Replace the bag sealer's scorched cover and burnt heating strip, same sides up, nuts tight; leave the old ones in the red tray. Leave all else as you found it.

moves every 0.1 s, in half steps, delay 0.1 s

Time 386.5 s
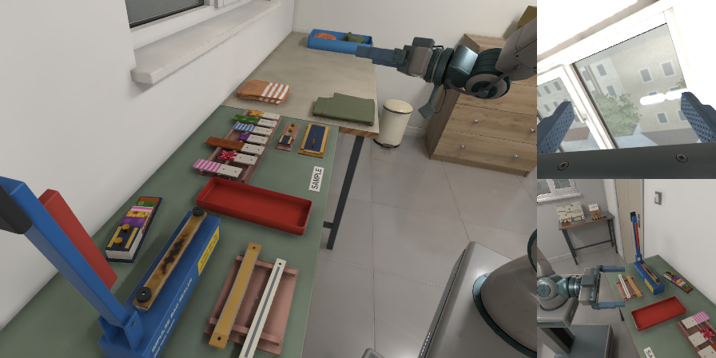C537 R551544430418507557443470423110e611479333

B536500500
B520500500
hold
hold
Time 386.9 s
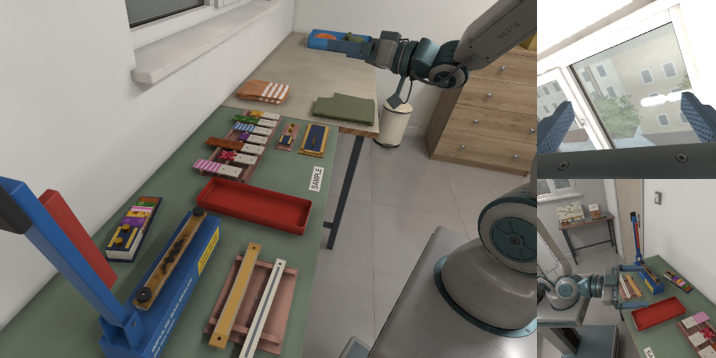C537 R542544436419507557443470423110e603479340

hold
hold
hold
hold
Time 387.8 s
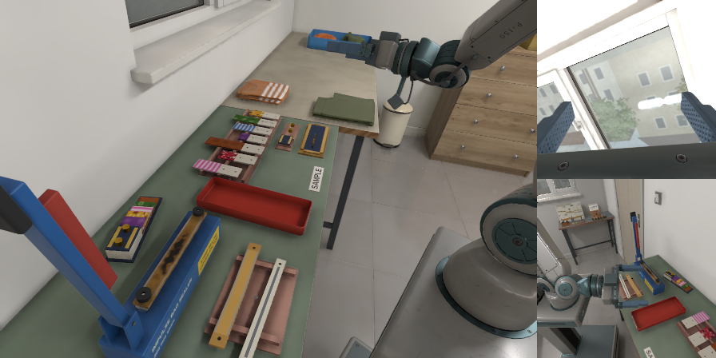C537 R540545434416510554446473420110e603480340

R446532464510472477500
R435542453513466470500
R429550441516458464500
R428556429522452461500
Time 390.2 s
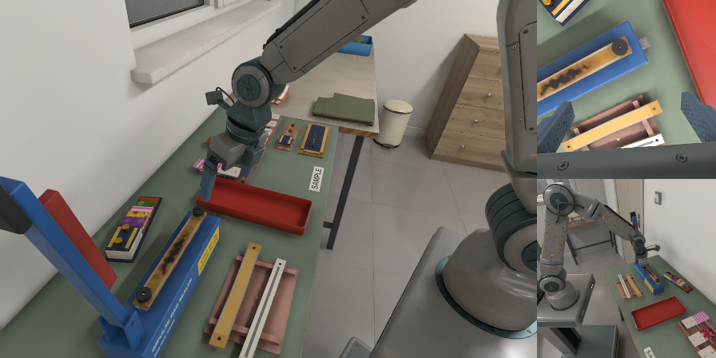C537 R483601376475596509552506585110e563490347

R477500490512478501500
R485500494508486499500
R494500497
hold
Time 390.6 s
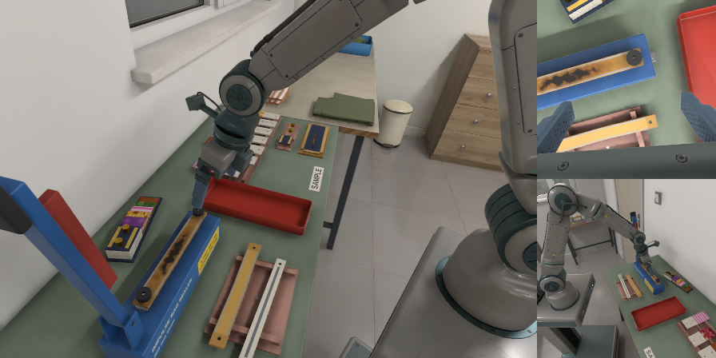C537 R480601374474596512541499591110e561490346

hold
hold
R491516507500502502460
R482536516500502504460
R471556525500504504460
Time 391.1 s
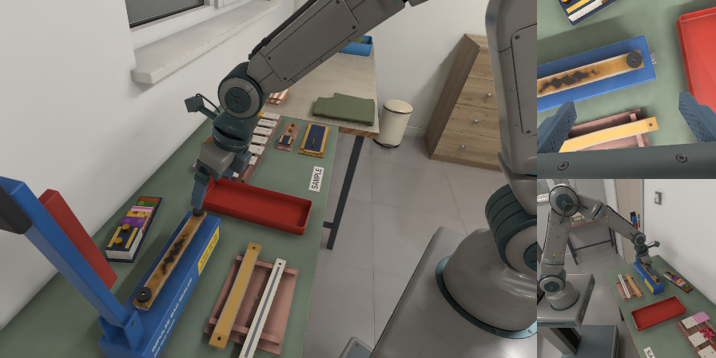C537 R478604376473595513542500591075e558492347

R465564528503506506466
R465564528503508506500
R467558526503506506500
R474548523500504504500
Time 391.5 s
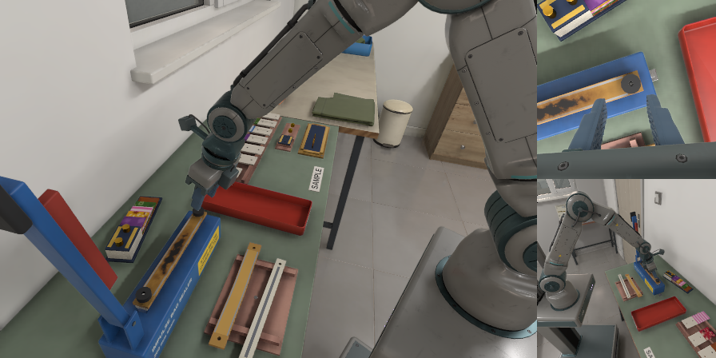C537 R471617381470594515547500589041e547500350

R480538518500502504500
R489522509500502502500
hold
hold
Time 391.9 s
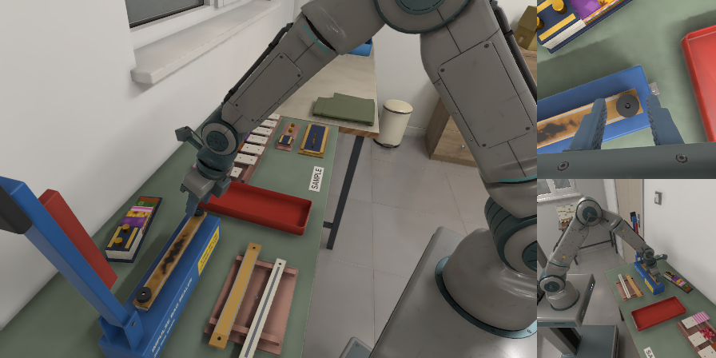C537 R468622384469594516548501588041e543504352

hold
R502508500500500500493
R502518500502498500500
R504522500
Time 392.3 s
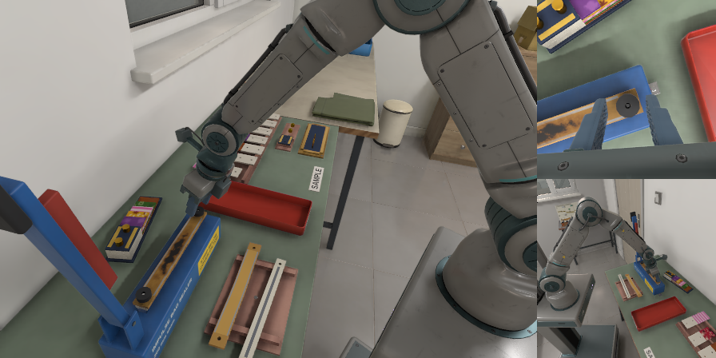C537 R468624384469594516547500588034e542505352

R502518498500498500494
R497510492
R491504491
R474502505
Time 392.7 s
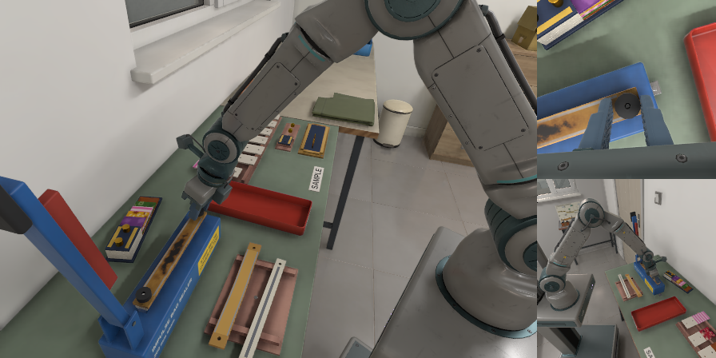C537 R469626383469594516547500588029e541506352

R460502520
R474502523
R509502511
R546498493500500500500
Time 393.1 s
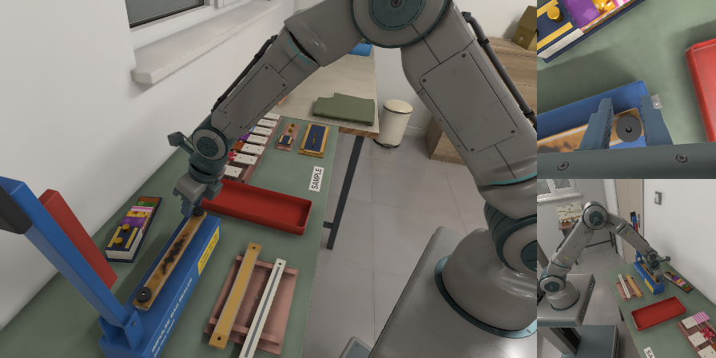C537 R465627386469594516547500588029e540508355

R560498476
R551498472
R526498477
R485500490
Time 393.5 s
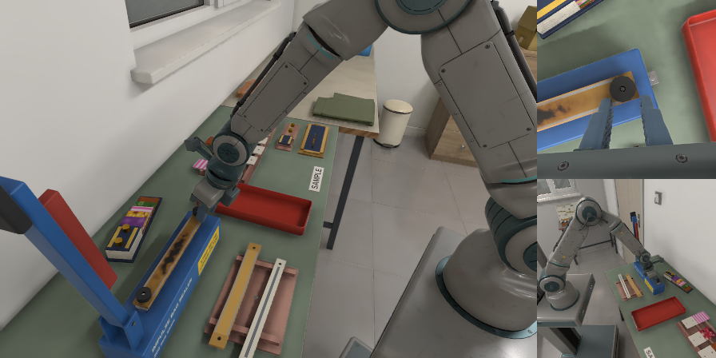C537 R474626381469594516547500588028e543504351

R456500507
R446500526
R447500528
R476500521
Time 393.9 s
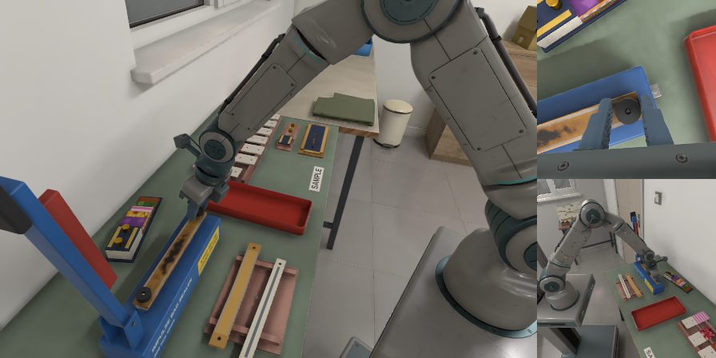C537 R465626385470594516547500588028e539508354

R513500511
R546498493
R558498476
R551498472
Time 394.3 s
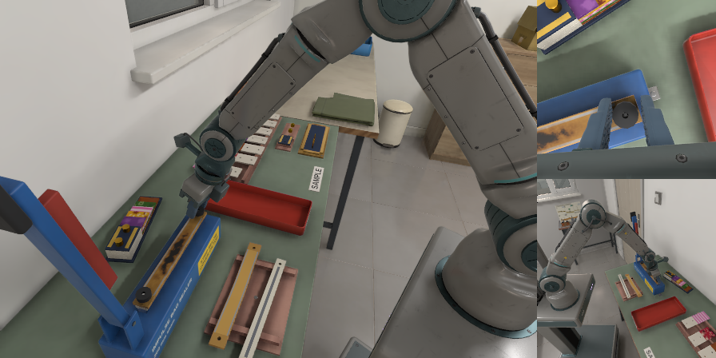C537 R470626383469594516546500589028e542505353

R526498477
R485500490
R454502507
R446500526
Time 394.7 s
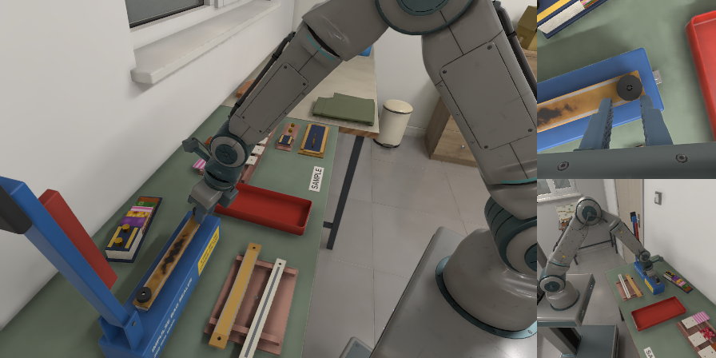C537 R471626382470594516547500588029e542505351

R445500528
R476502521
R513500511
R546498493
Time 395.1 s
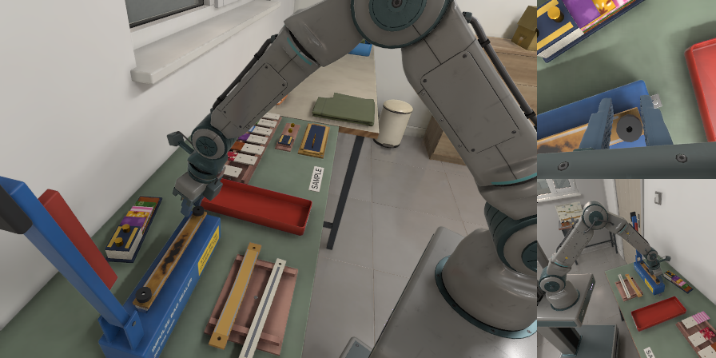C537 R465626386470594516547500588029e540508355

R558498476
R551498472
R526498477
R485500490
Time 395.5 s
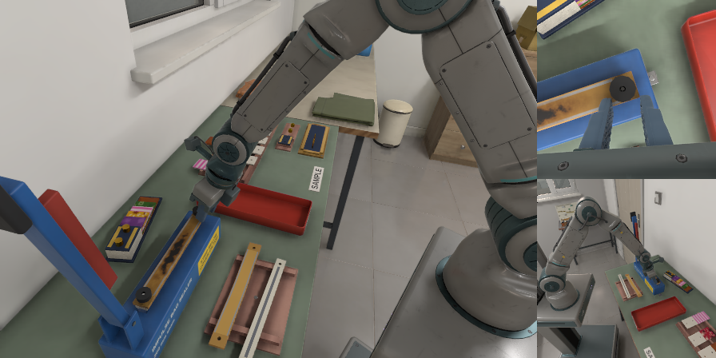C537 R474626381469594516547500588028e543503351

R456500507
R446500524
R447500528
R476500523
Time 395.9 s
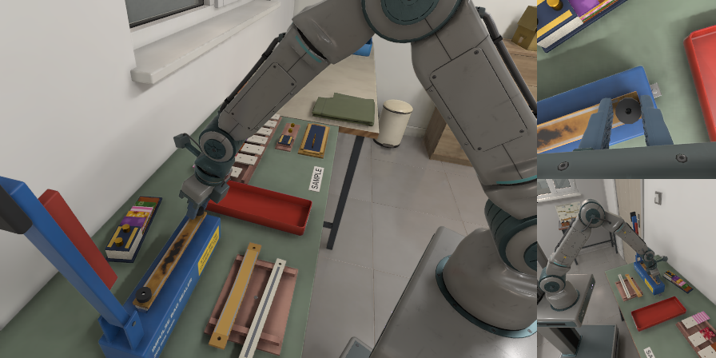C537 R465626385470594516547500588028e539508353

R511500511
R546500493
R558500476
R551500472
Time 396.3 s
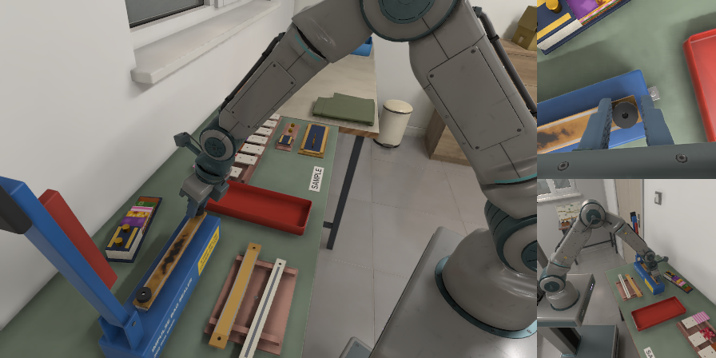C537 R470626383469594516546500589028e542505353

R526500477
R485500490
R454500507
R446500526
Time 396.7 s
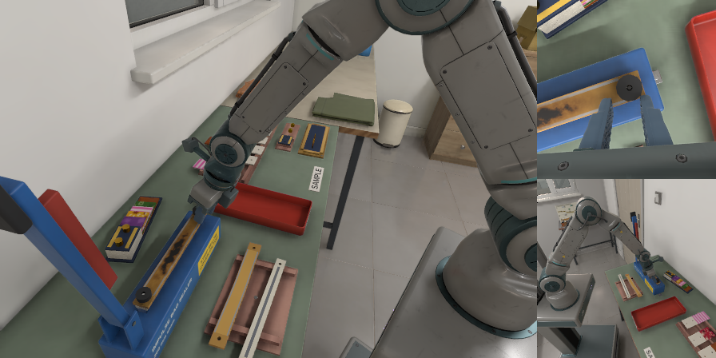C537 R471626382470594516547500588029e542505351

R445500528
R476500521
R513500511
R546498493
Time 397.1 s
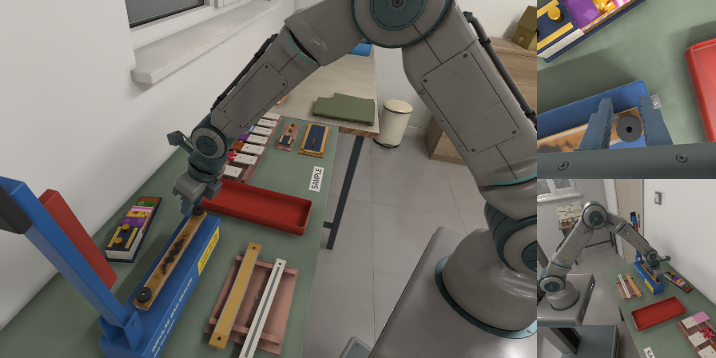C537 R465626386470594516547500588029e540508354

R558498476
R551498472
R526498477
R485500490
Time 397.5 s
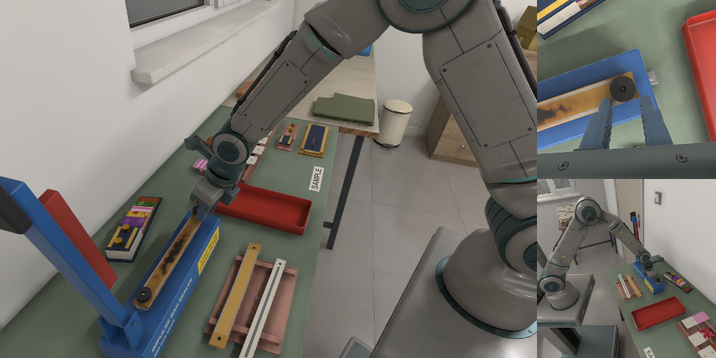C537 R474626381469594516547500588028e544503351

R458500504
R469500515
R487502511
hold
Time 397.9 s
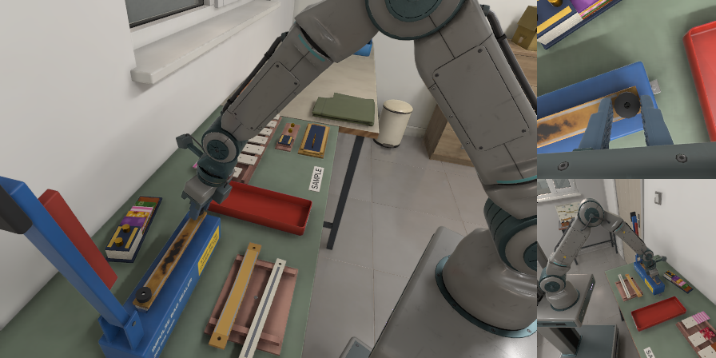C537 R469626383470594516547500588028e541506352

hold
hold
R497500494
R491498491
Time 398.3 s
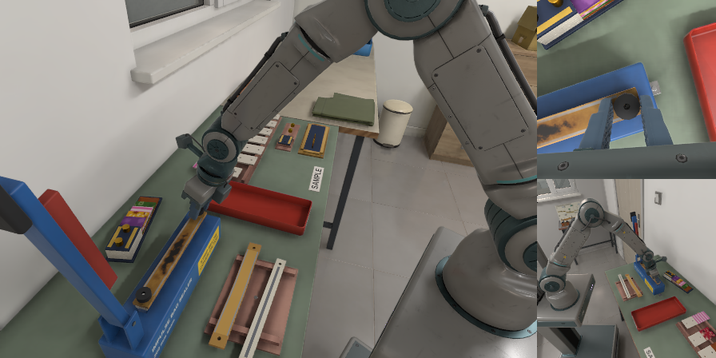C537 R469626383470594516547500588028e541506352

R474498505
R464498518
R480500520
R513500513
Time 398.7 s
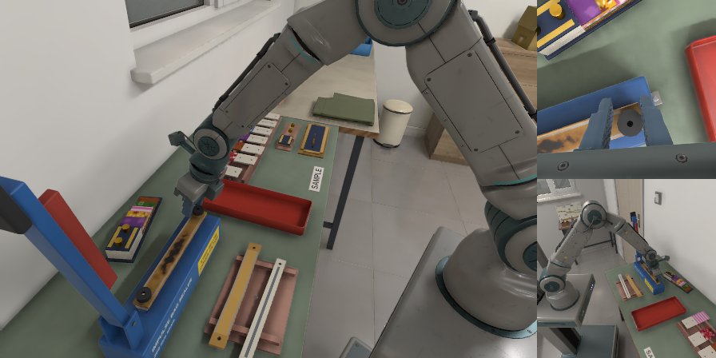C537 R464626386470594516547500588028e539508354

R546498493
R558498476
R549502473
R524500477
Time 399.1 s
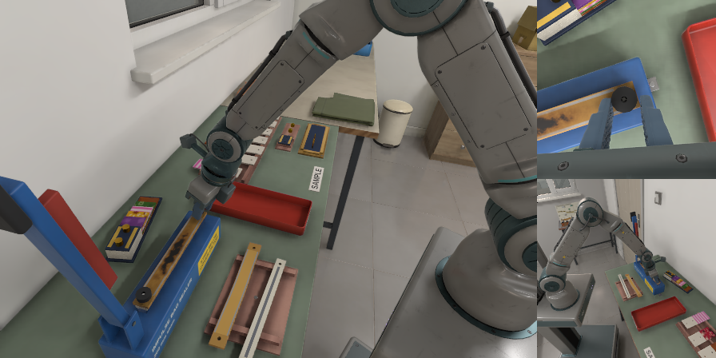C537 R473626382469594516547500588028e543504352

R485500490
R456500507
R446500526
R449502528
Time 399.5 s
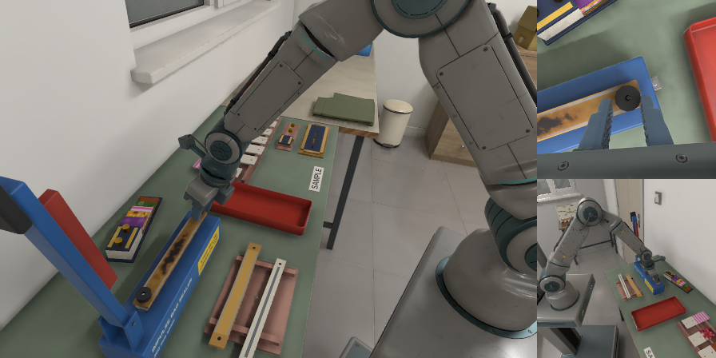C537 R467626384470594516547500588029e541506352

R478500522
R511500511
R528498497
R526500481
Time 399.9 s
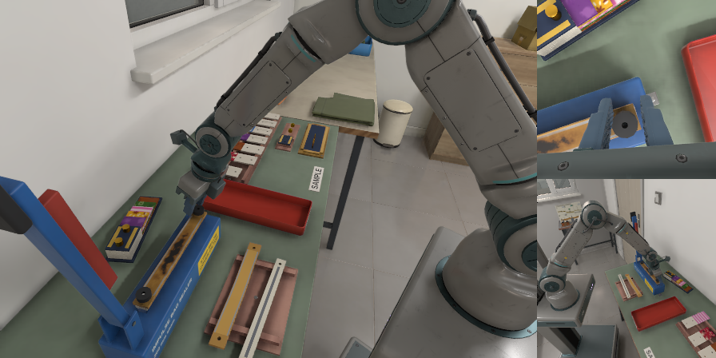C537 R466626386469594516547500588028e540507354

R518500484
R507500493500500500472
hold
R500500500
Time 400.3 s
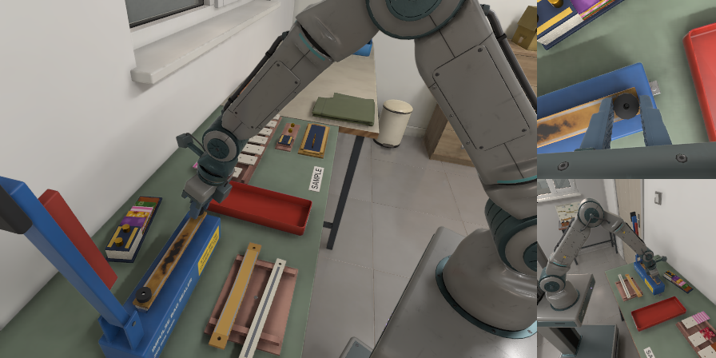C537 R469626384469594516547500588025e541506353

hold
R500500500500494500500
R500500500500462500500
R502500500500430500500
R500496502500428500500
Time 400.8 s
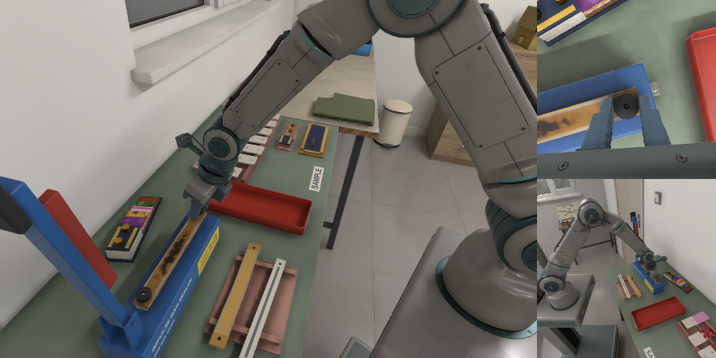C537 R469626384467594511531500595025e545506362

R500492502500446500500
R500494500500470500500
hold
R500500500
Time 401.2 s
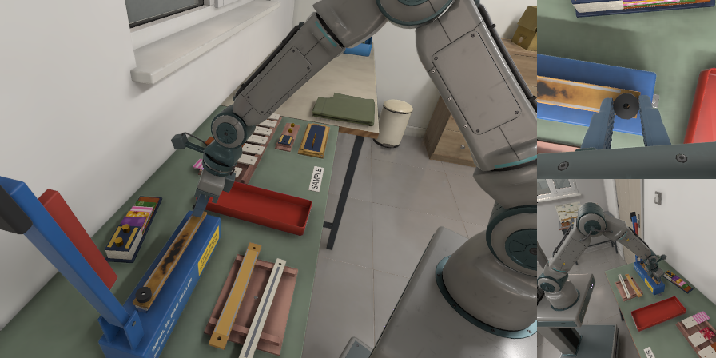C537 R469624384465594499498500600025e550507372

hold
R502496500
R508484495
R517472488
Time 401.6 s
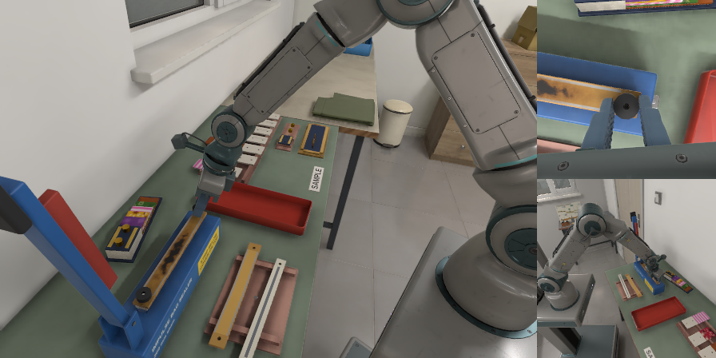C537 R469624384465594499498500600025e551506372

R537476470500502500500
R554490456500504500500
R566516445500504500500
R566538445500504498500
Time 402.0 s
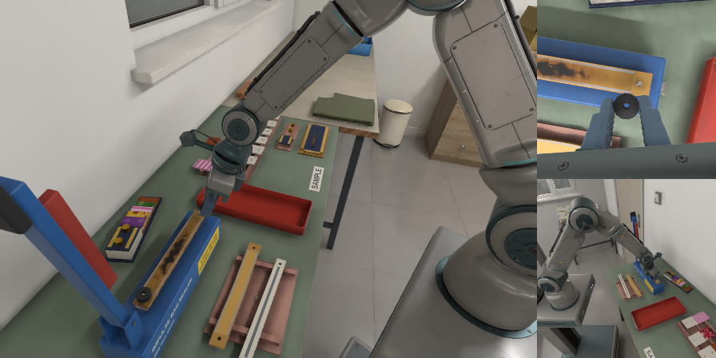C537 R477621377465594500500500600025e556499366

R544566461500504498500
R518588482500504500500
R504592496
R502580502500502500500
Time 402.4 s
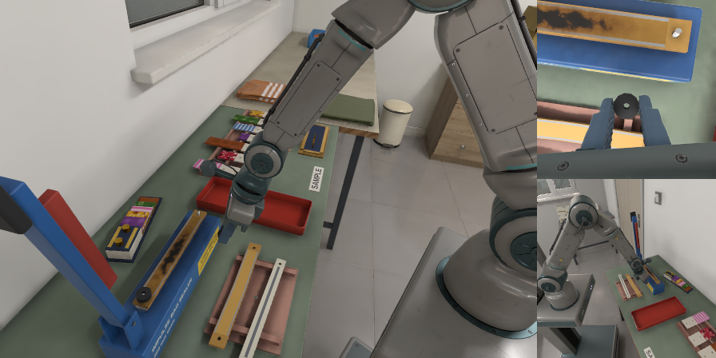C537 R485635370466594501503500600025e547505364

R502564502
R500552500
R500536500
R500522500
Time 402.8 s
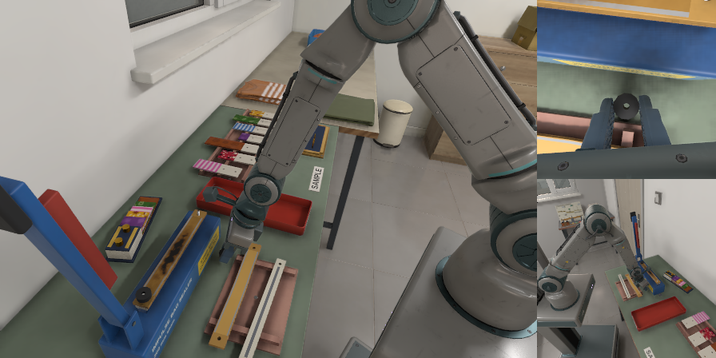C537 R485648370466594501503500600025e540513366

R500512500
R500506500500500500513
hold
hold
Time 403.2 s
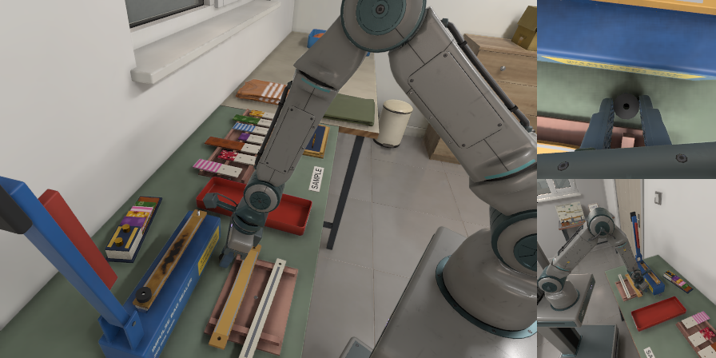C537 R485650370466594501503500600038e539514366

hold
hold
hold
R500478500
R500456500500498500503
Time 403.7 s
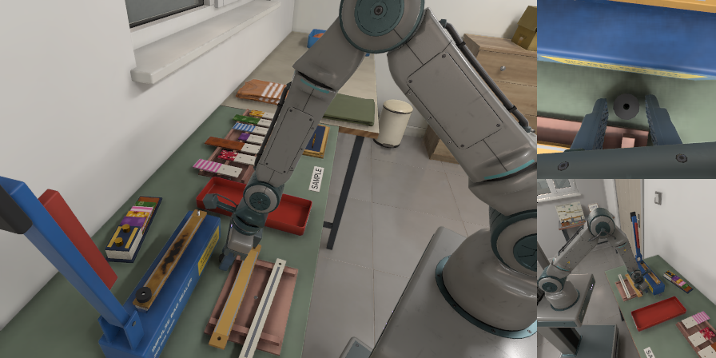C537 R485649370466594501503500600038e539513366

R500432500500488502500
R497420494498474502500
R490408483498458504500
R478404468499446506500
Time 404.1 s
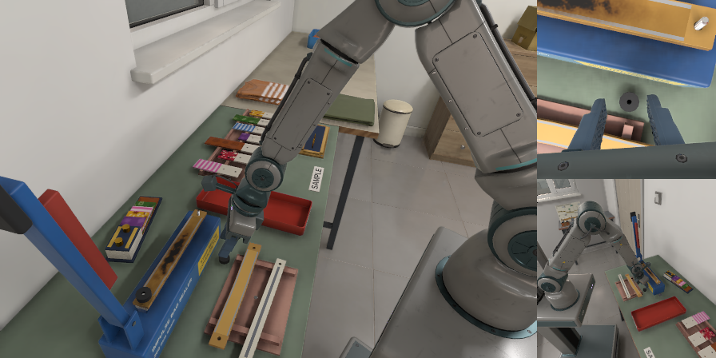C537 R484633368464593495486500599041e552504370

R460420446499438506500
R444446426497434506500
R432476411495432507500
R430492407495434507500
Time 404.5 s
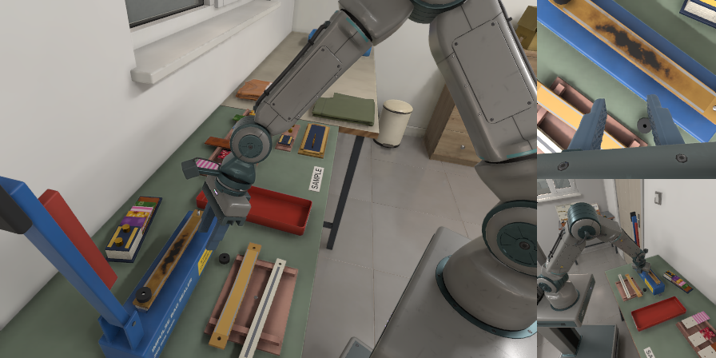C537 R474621354467591477443500582041e557507381

R434500410494440505500
R441502416494448505500
R448502427496458502500
R455500438496470502500
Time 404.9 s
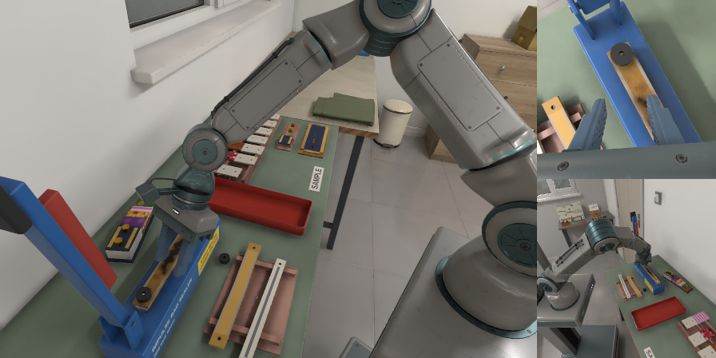C537 R461621337476590463416500554041e545521385

R465500451498484502500
R472500465
R484500480
R495500492
